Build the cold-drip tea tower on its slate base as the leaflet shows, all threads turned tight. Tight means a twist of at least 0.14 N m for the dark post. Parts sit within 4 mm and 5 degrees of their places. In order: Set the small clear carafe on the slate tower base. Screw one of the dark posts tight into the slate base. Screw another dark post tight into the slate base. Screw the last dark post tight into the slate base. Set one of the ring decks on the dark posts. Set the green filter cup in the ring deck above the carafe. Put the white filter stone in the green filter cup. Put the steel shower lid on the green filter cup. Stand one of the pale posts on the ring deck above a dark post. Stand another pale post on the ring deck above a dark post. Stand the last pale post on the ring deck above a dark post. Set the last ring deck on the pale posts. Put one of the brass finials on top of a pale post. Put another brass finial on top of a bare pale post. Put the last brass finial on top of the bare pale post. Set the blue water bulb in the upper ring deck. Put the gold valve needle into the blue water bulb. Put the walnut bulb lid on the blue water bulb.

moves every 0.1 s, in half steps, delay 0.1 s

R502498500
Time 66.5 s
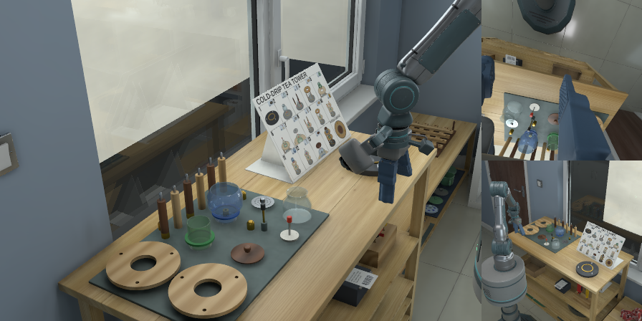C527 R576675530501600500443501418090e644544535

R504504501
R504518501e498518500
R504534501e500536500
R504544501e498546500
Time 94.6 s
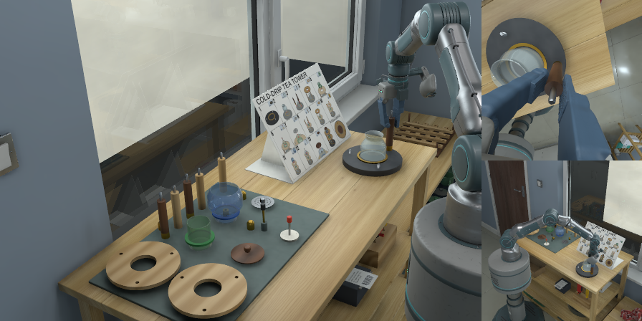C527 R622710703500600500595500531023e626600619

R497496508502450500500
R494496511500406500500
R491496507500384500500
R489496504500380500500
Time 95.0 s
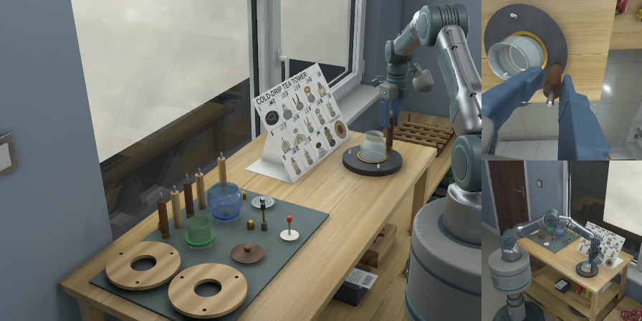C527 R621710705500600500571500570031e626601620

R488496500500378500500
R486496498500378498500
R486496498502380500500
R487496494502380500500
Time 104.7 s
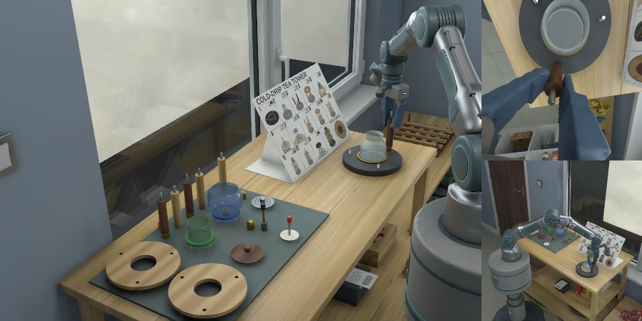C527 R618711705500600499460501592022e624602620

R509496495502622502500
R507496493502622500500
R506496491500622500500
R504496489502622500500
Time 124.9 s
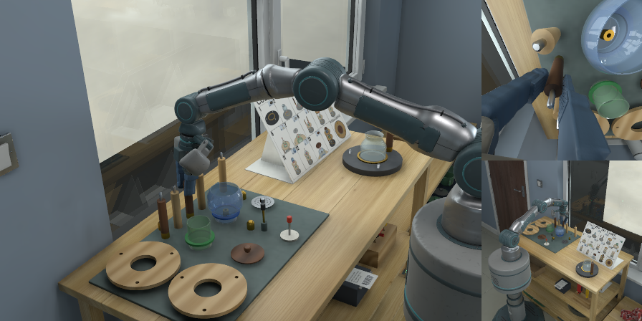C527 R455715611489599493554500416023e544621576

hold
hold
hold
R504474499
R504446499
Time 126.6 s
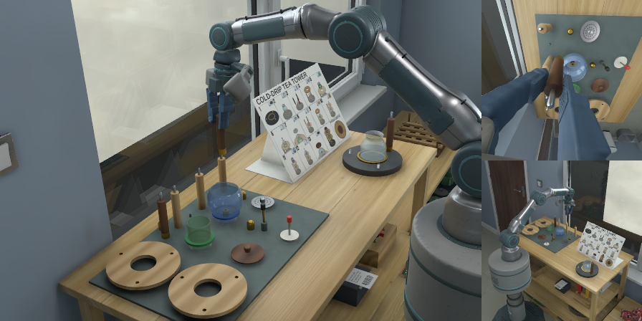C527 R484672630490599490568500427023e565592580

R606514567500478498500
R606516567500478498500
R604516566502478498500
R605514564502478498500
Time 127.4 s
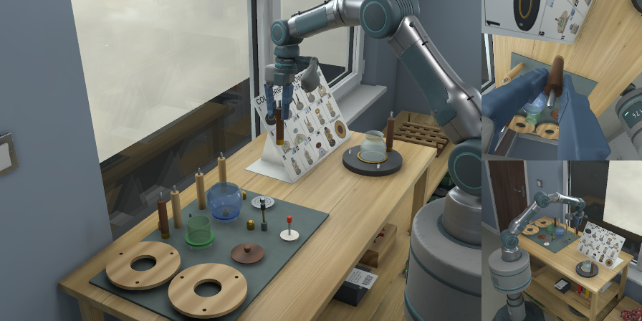C527 R528680659493599487588500453023e585585593

R605516564502478498500
R603514564502478498500
R603516564500478498500
R603516564500480498500
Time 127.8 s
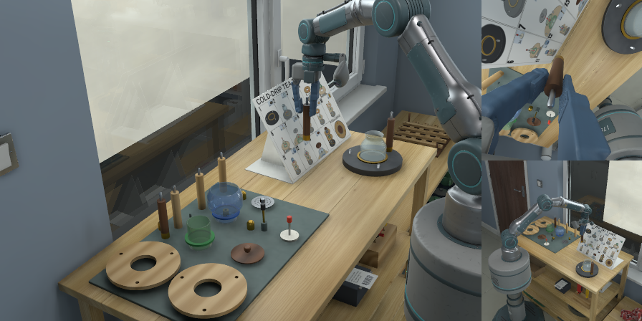C527 R551684673496599487595500468023e594587600

R605514564502480500500
R605514564502478500500
R603514562502478498500
R599518561502480498500
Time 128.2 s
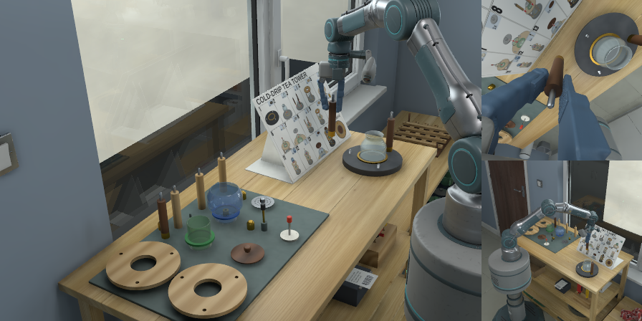C527 R573688687497599486599500484023e603592609

R581530550502484498500
R559546536502488498500
R530550517
R510544504
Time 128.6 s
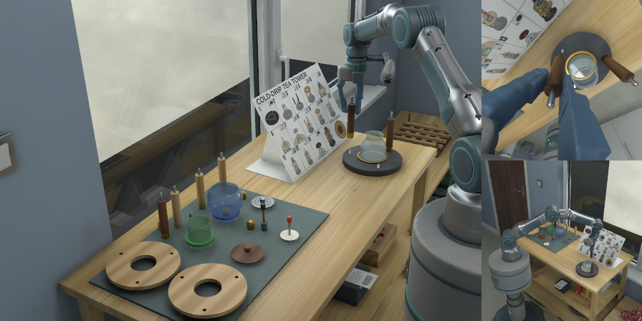C527 R589696698499599486600500495023e610601617

R501524496
R499506496500500500500
hold
hold
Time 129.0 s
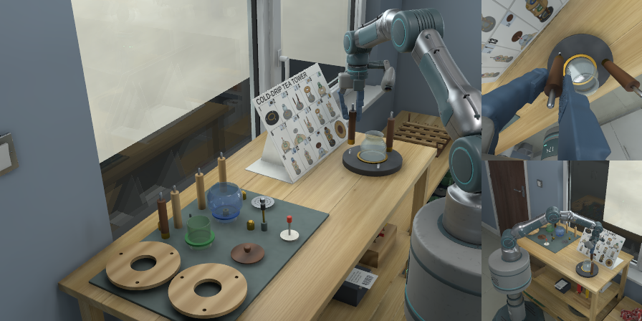C527 R589701698500599486600500495023e610603619

hold
hold
hold
R499496494
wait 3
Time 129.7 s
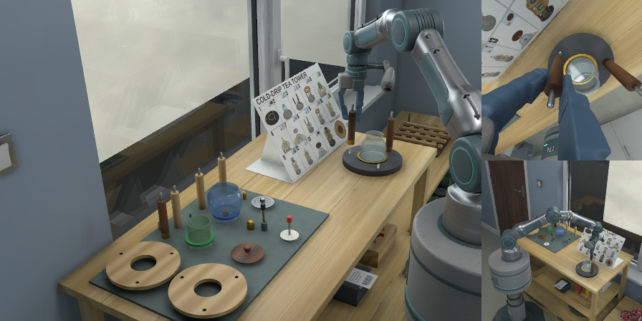C527 R589701697500599486600500495023e610603619

R500508502
R499518506
R501522506
R502518502
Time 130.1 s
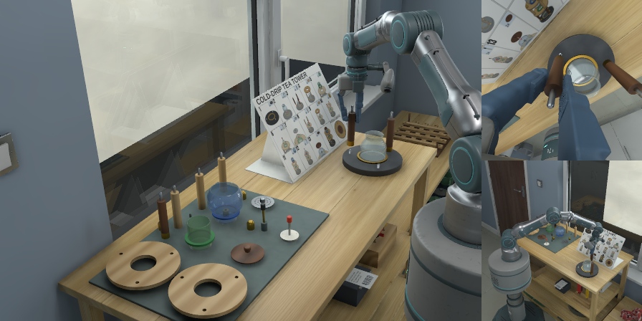C527 R588704699500599486600500495023e610606621

R500516498
R501514496
R501512496
R501510496
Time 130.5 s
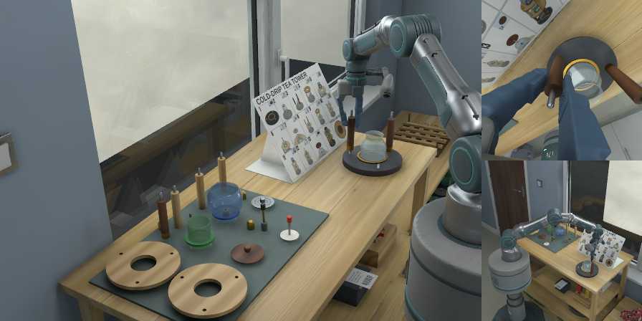C527 R588708699500599486600500495023e609608621

R501506496
hold
R501496496
hold
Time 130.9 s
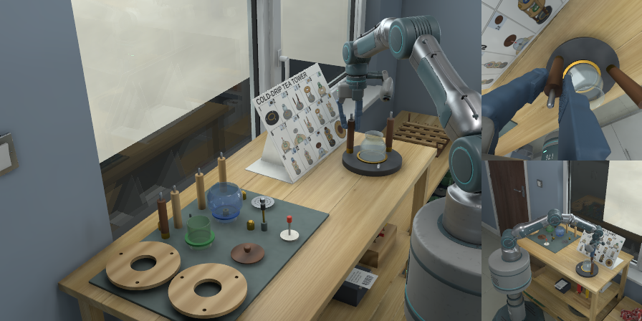C527 R588710699500599486600500495023e609609622

R502496498500500500510
R504496499500500500508
R506496501504498501500
R504496503516492501500
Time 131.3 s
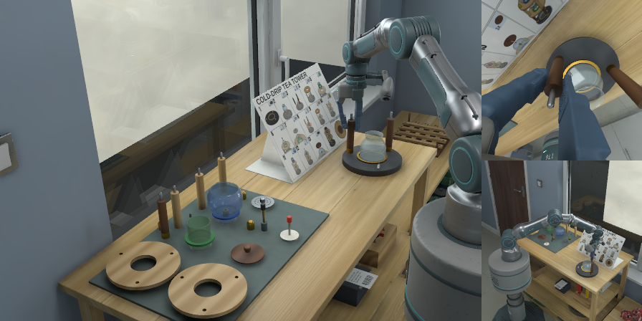C527 R588710699500599486600500495024e609609622

R499496504526488500469
R498494500520492499500
R502496498509506497500
R501496494502548498500
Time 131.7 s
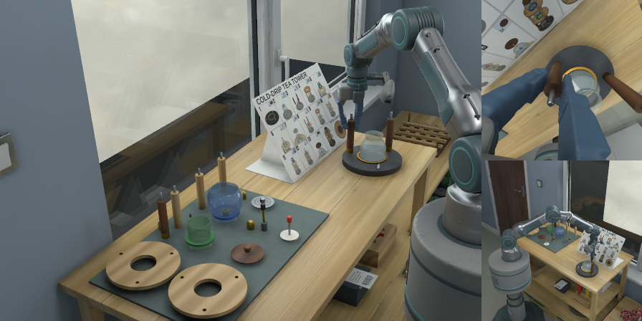C527 R588710700500600499600500500023e609601618

R500496490502592500500
R498496487502616500500
R496496489500622500500
R493496491500622502500
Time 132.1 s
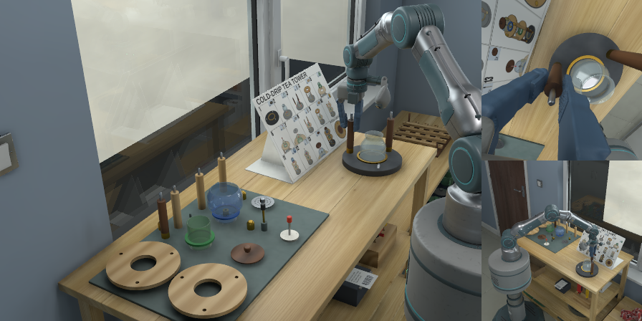C527 R588710698500600500585500448023e609600617

R491496492500620502500
R491496494500620502500
R490496496502620502500
R490496500502620502500
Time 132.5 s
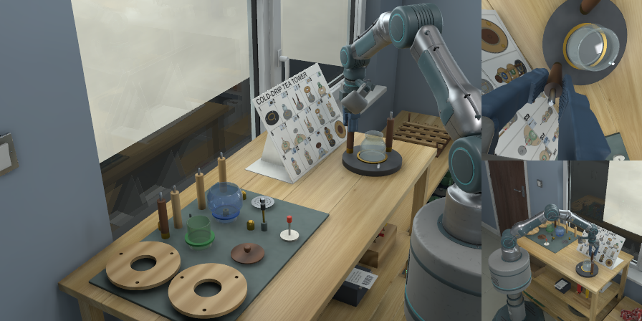C527 R586710697501600500501500400023e607600616

R491496503501622504500
R491496505502622502500
R493496507502620502500
R497496508502620502500
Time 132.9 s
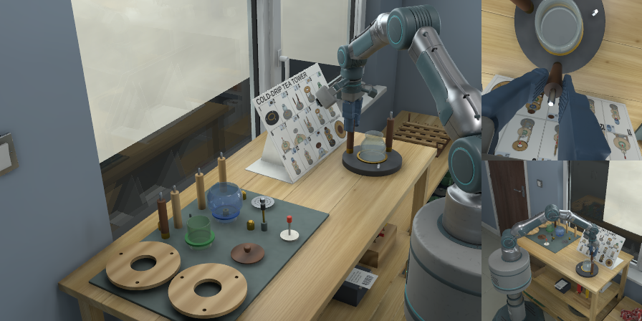C527 R584710698501600499430500428023e607601617

R499496508502620502500
R500496510502620500500
R503496509502620500500
R507496509502620500500
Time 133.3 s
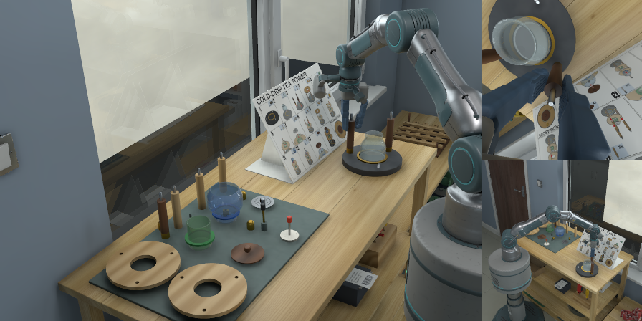C527 R583710700500600499400500509022e606603618

R509496508502620500500
R511496506502620500500
R511496504502620500500
R512496502502620500500
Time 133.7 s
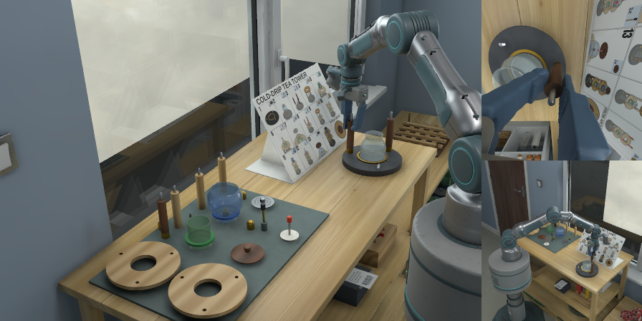C527 R584710702500600499445501583022e607605619

R514496498502620500500
R513496496502620498500
R513496494500620498500
R512496492500620500500
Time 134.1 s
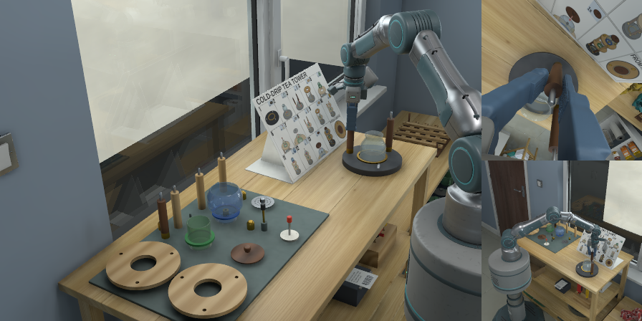C527 R587710703500600500541501591022e609604619

R510496490500610500500
R507496493500570498500
hold
hold
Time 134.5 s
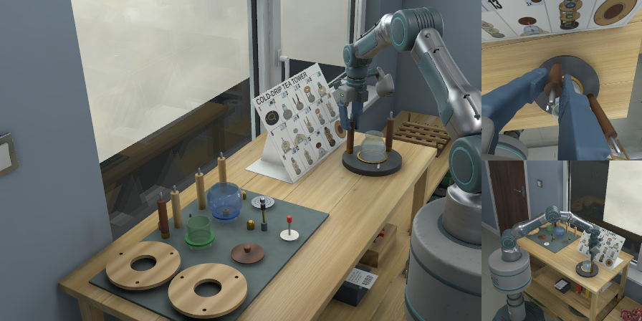C527 R588710701500600500587500549023e609603618

hold
R502496498500500500510
R504496501500492498508
R501496504500450498500
R497496508500404498500
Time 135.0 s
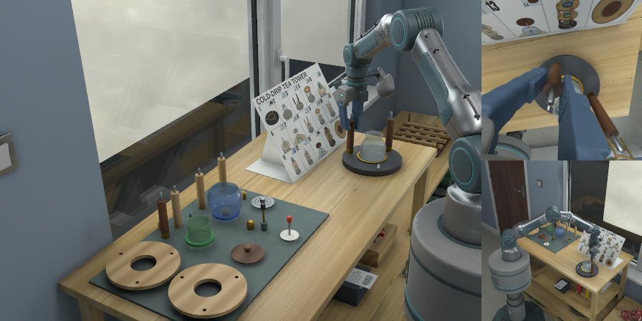C527 R589710702500600500580500560031e609603619

R489496504500382500500
R486496502500378500500
R486498500502378500500
R486498498502378500500
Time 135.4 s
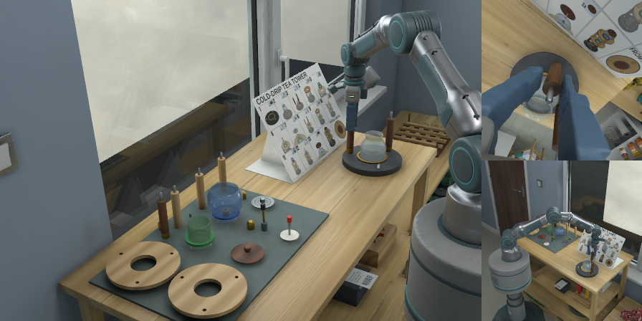C527 R586710704500600500503500600031e608605620

R487496494500380500500
R488496490500380498500
R490496488502380500500
R490496486502380500500
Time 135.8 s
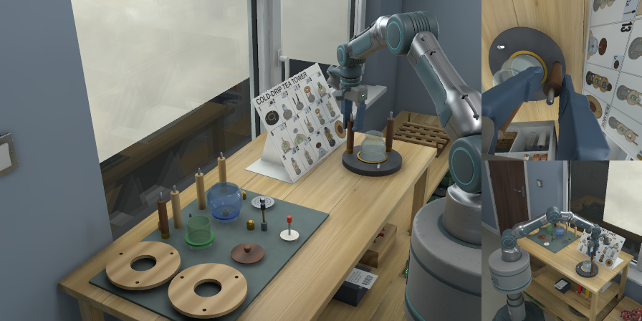C527 R583710702500600500424500565031e607604619

R495496483500380500500
R497498483500380500500
R503496484500380500500
R505496485500378500500
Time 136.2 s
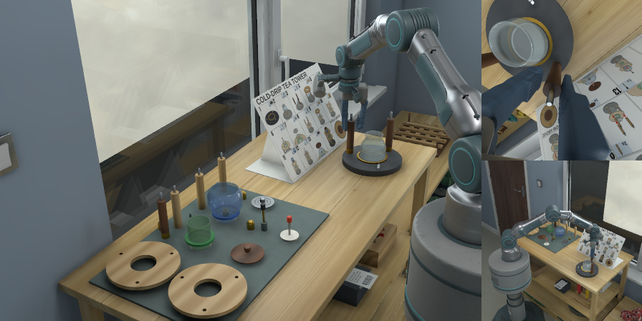C527 R582710700500600500402500481031e606602617

R507496485500378498500
R509498485500380498500
R512496488498380500500
R516496491498380500500
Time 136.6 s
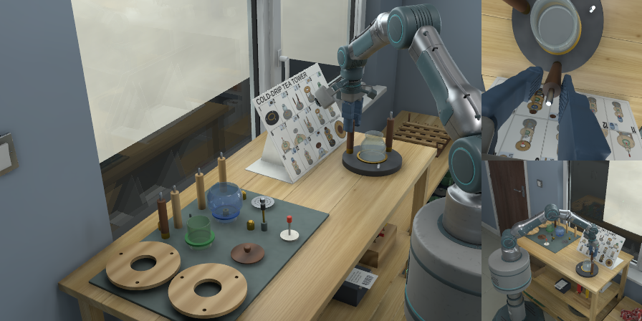C527 R584710697500600500454500411031e607600616

R515496494500380500500
R513498496500380498500
R514498500500380498500
R513498504500378498500
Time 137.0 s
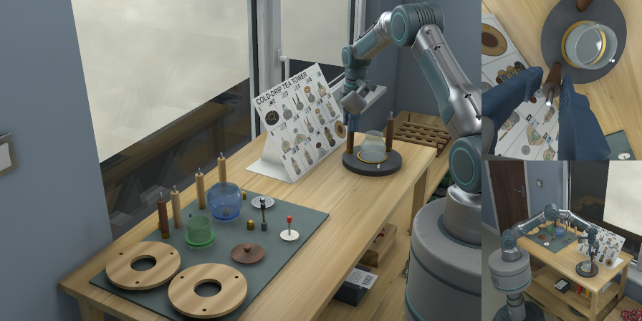C527 R587710697500600500540500408031e609599616

R511496508500378500500
R507496507500388498469
R503496505500432498500
R498496500500484500500
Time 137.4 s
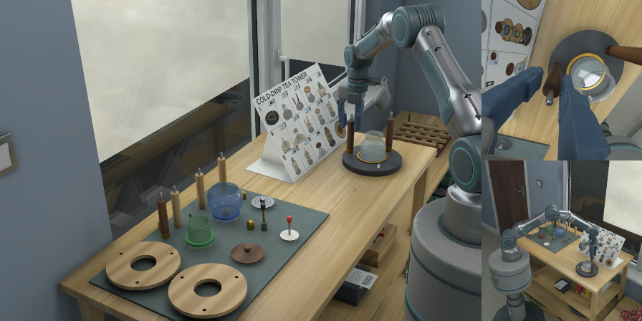C527 R589710699500600500591500457025e609600617

R499496492500546500500
R496496489502594500500
R492496488502616500500
R490496490500622502500
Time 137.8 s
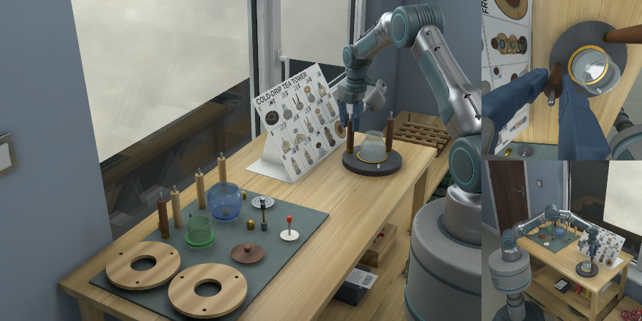C527 R587710698501600500556500417023e608600616

R489496494500620502500
R489496496502620502500
R488496498502620502500
R487496502502622502500
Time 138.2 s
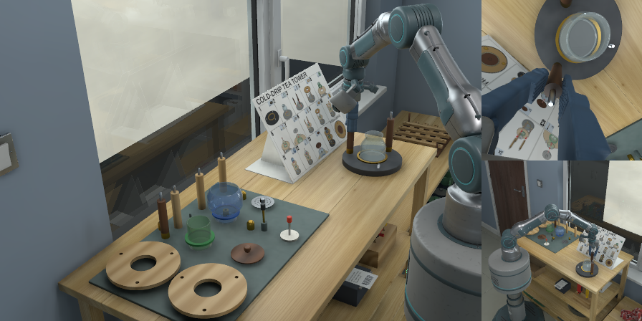C527 R585710697501600499482500402023e607600616

R489496504502622502500
R493496507504620503500
R494496509504620503500
R496496511504620503500
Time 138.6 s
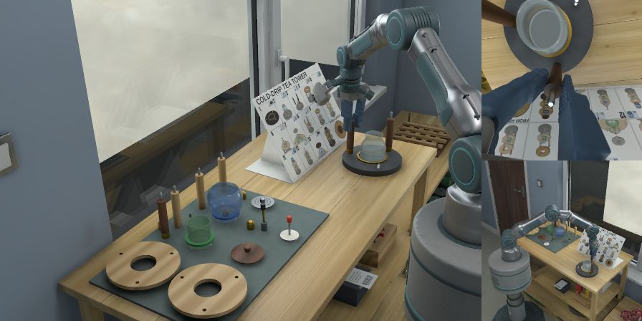C527 R583710698501600499412500453023e606602617

R500496510502620500500
R502496511502620500500
R506496511502622500500
R509496510502622500500
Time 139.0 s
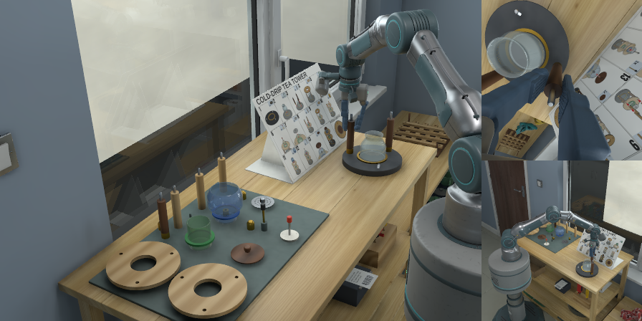C527 R583710701500600499413501550022e607604619

R511496508502620500500
R513496504502620500500
R514496502502620500500
R514496500502620500500
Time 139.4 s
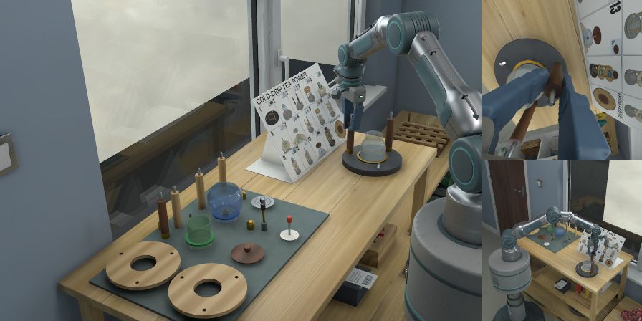C527 R585710703500600499474501597022e607605619

R515496496502620498500
R515496494502620498500
R514496490500620500500
R512496490500612500500
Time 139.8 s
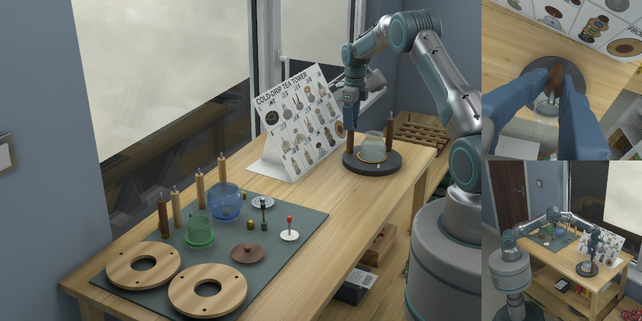C527 R587711702499600500559500581022e609604619

R508496491500572498500
hold
hold
hold
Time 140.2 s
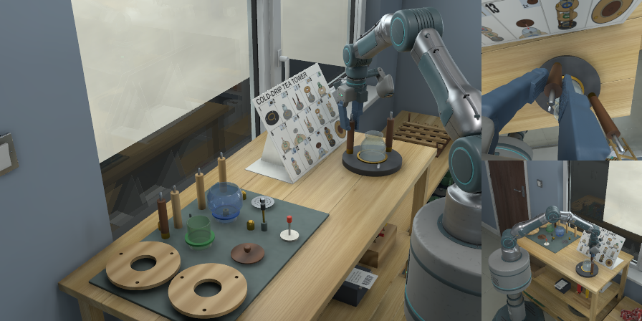C527 R588711702500600500587500548023e609603618

R505496497500500500510
R504496499500492500508
R502496502500450498500
R497496506500404498500
R489498504500382498500
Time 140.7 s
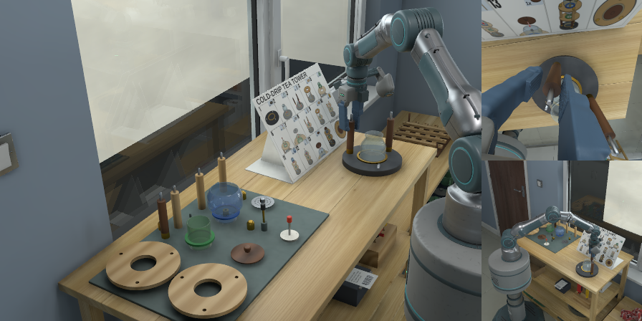C527 R588710702500600500580500560032e609603619

R487498502500378498500
R486498500500378500500
R486496498500380500500
R487496494502380500500
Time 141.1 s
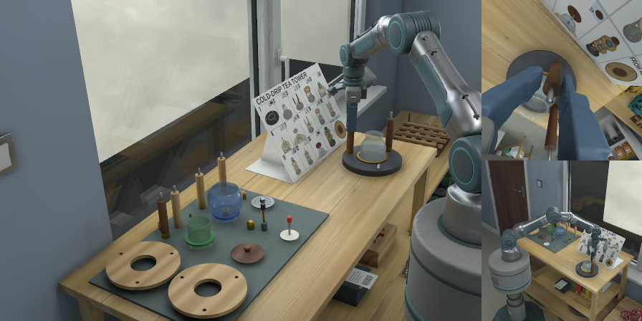C527 R586711703500600499503501600031e608605620

R487496492502380500500
R490496488500380500500
R492498486500378500500
R495498483500378500500
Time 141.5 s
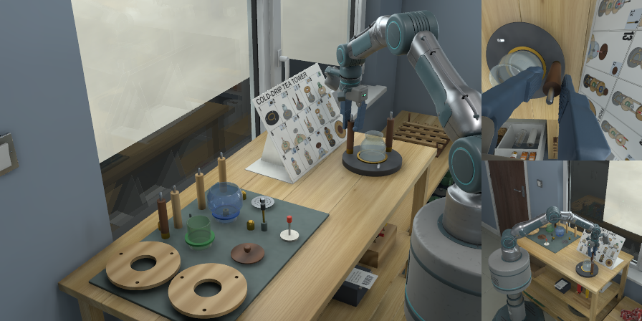C527 R583710702500600500417500556031e606604619

R497496481500380500500
R501496484500380500500
R505496485500380500500
R509496485500380500500
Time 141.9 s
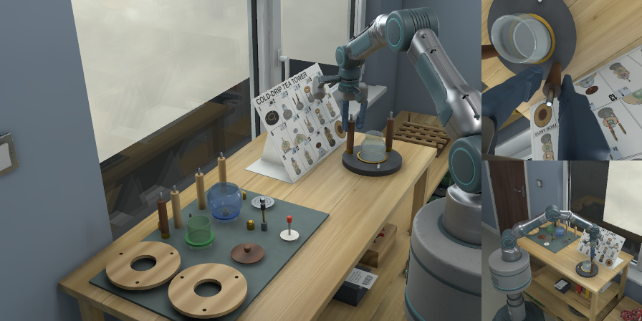C527 R582711699500600500402500481031e606602617

R511496486500380500500
R512498488500380498500
R512498490500380498500
R513496494500378498500
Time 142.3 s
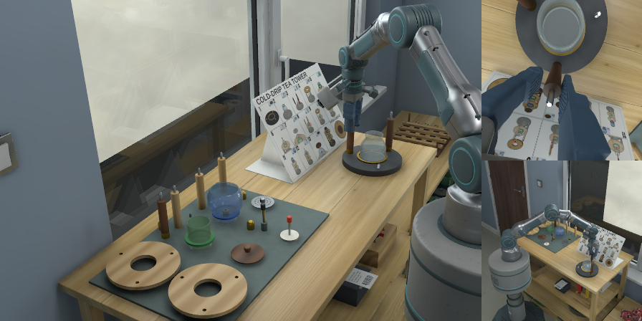C527 R585711697500600500463500407031e607599616

R514496498500378498500
R514496500498380498500
R513498504498380498500
R511498506500380500500
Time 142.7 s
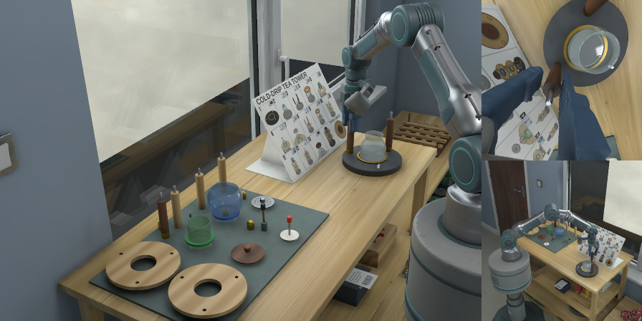C527 R587710697500600500540500408031e608599616

R507498507500388500469
R503496505500430500500
R500496500500484498500
R499496494502546500500
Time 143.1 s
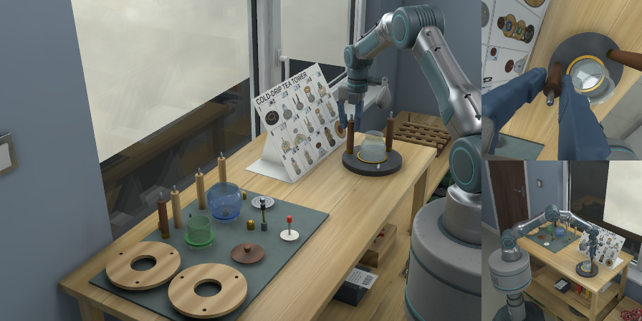C527 R588711699500600499592500460023e609601617

R496496489502594500500
R492496488500616500500
R491496490500622502500
R489496494500622502500
